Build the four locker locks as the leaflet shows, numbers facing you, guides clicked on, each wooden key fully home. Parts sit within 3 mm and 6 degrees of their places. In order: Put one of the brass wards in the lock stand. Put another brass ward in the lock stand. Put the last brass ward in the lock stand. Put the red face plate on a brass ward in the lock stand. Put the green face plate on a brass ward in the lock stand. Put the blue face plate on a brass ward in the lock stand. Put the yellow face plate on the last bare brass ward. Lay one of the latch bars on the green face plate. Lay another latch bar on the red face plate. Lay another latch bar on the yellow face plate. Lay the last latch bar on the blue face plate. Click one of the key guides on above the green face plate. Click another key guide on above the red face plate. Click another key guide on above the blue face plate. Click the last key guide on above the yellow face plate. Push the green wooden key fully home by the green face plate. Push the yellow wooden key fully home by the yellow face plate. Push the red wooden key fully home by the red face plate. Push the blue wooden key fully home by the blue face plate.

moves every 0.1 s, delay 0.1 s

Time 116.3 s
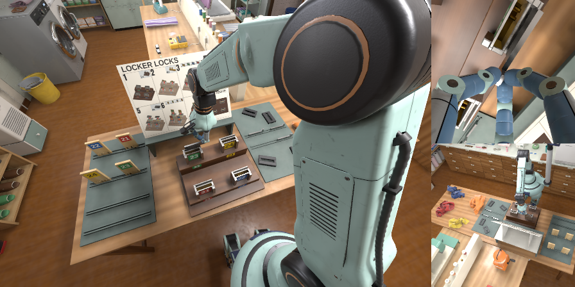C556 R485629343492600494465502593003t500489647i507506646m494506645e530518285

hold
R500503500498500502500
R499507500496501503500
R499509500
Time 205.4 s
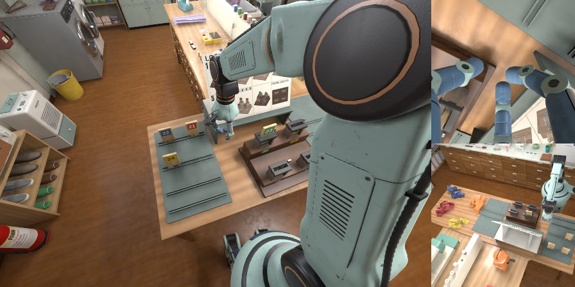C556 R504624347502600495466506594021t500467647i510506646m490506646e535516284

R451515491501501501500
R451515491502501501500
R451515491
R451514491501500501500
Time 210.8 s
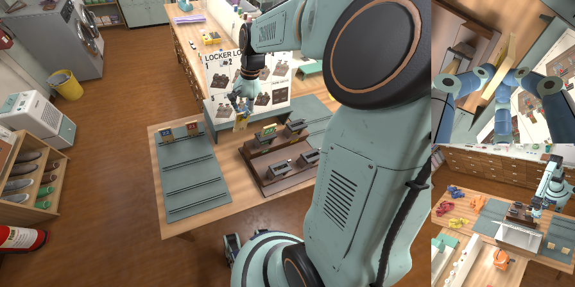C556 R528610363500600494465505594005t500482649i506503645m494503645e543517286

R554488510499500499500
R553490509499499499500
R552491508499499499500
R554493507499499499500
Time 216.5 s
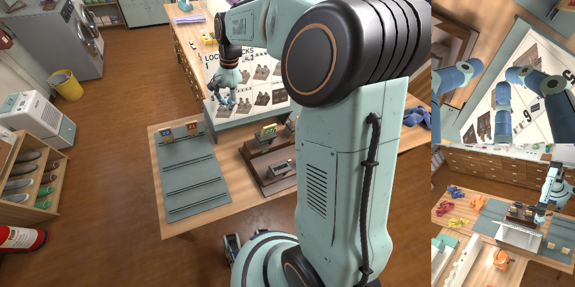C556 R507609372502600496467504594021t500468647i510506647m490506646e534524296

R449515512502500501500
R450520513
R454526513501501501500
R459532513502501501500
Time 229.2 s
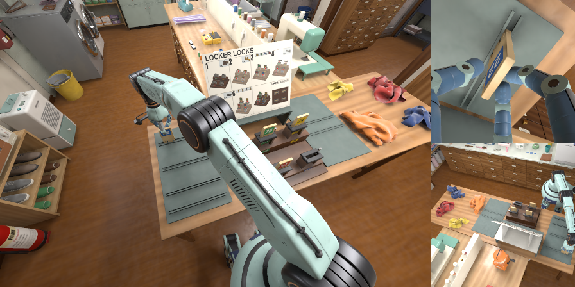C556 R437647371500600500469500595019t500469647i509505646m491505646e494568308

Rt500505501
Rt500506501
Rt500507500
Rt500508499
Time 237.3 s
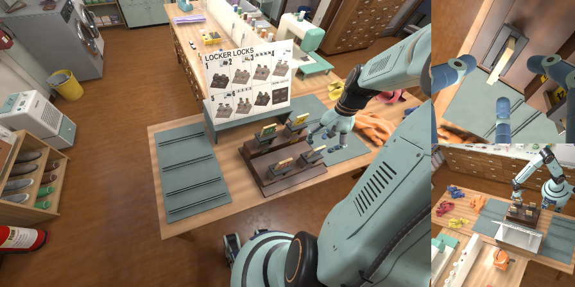C556 R602625337504599488463512592064t500458647i534520647m466520647e566515282

R489467479
R490473481
R493481487
R496489493
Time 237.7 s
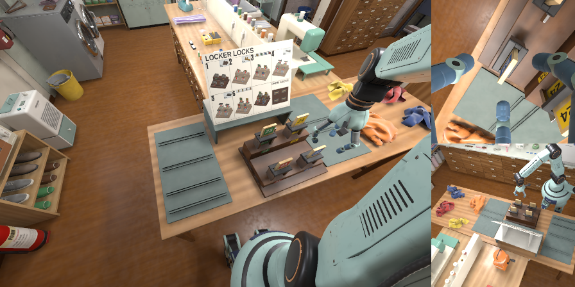C556 R598612329504599489463512592070t500457647i537521647m463522647e559509270

hold
hold
hold
hold
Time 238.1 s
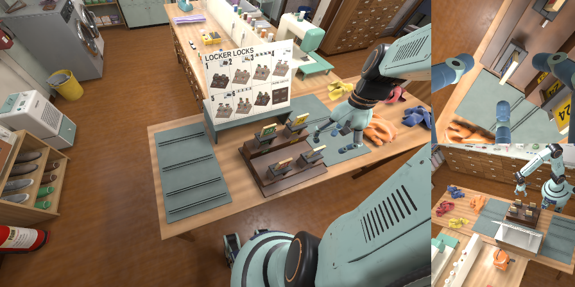C556 R597610327504599488463512592070t500457647i537522647m463522647e558508267

hold
hold
hold
hold
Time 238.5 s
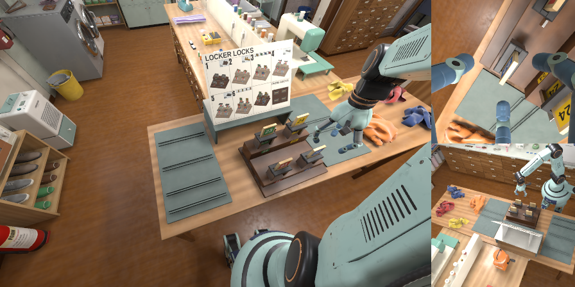C556 R597610327504599488463513592070t500457647i537522647m463522647e558508267

hold
hold
hold
hold
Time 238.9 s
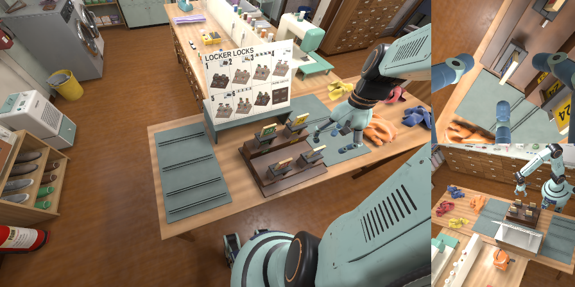C556 R597610327504599488463513592070t500457647i537522647m463522647e558508267

done
